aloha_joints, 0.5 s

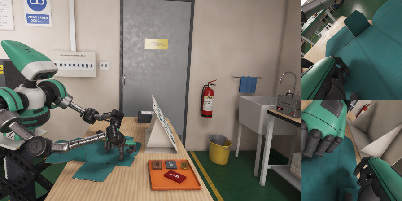R joints 65 10 -29 60 66 -75 -52, 658 -32 12, 6 17 -98, 32 93 18, 28, tips 17 17 106, 16 76 108, 6 44 74, -10 40 66, -22 39 60. L joints 60 26 -44 87 78 -81 -48, 533 32 -1, 1 -3 -100, -1 100 -3, 27, tips 16 -18 106, 16 -76 107, 6 -44 75, -10 -40 66, -22 -39 59. Torso joints 170. Base. Camera 965 -1101 546, -17 97 -20, 98 18 3
[1.046, 0.445, -0.767, 1.527, 1.360, -1.412, -0.832, 0.28, 0.016, -0.018, 0.106, 0.016, -0.076, 0.107, 0.006, -0.044, 0.075, -0.010, -0.040, 0.066, -0.022, -0.039, 0.059, 1.134, 0.182, -0.498, 1.054, 1.151, -1.302, -0.903, 0.29, 0.017, 0.017, 0.106, 0.016, 0.076, 0.108, 0.006, 0.044, 0.074, -0.010, 0.040, 0.066, -0.022, 0.039, 0.060, 0.170, 0.000, 0.000, 0.000]

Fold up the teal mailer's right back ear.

[1.026, 0.440, -0.768, 1.499, 1.368, -1.394, -0.863, 0.31, 0.016, -0.015, 0.108, 0.016, -0.076, 0.108, 0.006, -0.044, 0.075, -0.010, -0.040, 0.066, -0.021, -0.039, 0.059, 1.215, 0.253, -0.449, 1.137, 1.202, -1.462, -0.846, 0.29, 0.016, 0.017, 0.107, 0.016, 0.076, 0.108, 0.006, 0.044, 0.074, -0.010, 0.040, 0.066, -0.021, 0.039, 0.060, 0.169, 0.000, 0.000, 0.000]
